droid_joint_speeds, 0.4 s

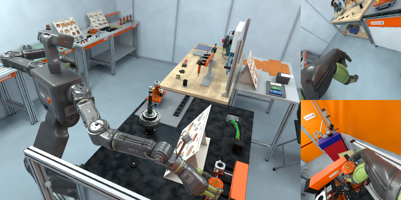R joints 89 113 -78 41 79 -34 70, 89 -986 1164, 70 -44 -56, -53 -85 1, 43, tips 14 16 124, 23 76 125, 5 71 126, -10 43 56, -22 42 51. L joints 81 113 -75 134 90 -56 13, 315 394 1068, 0 0 -100, -99 17 0, 34, tips 15 -13 124, 15 -80 125, 6 -43 74, -10 -40 66, -21 -39 60. Torso joints 465. Base. Camera -441 -1135 1834, 63 56 -54, 68 -73 3

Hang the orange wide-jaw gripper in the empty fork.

[0.08, 0.01, -0.16, 0.02, 0.00, 0.07, 0.04, 0.71, 0.000, 0.000, 0.000, 0.000, 0.000, 0.000, 0.000, 0.000, 0.000, 0.000, 0.000, 0.000, 0.000, 0.000, 0.000, 0.00, 0.00, 0.00, 0.00, 0.00, 0.00, 0.00, 0.65, 0.000, 0.000, 0.000, 0.000, 0.000, 0.000, 0.000, 0.000, 0.000, 0.000, 0.000, 0.000, 0.000, 0.000, 0.000, 0.000, 0.000, 0.000, 0.000]
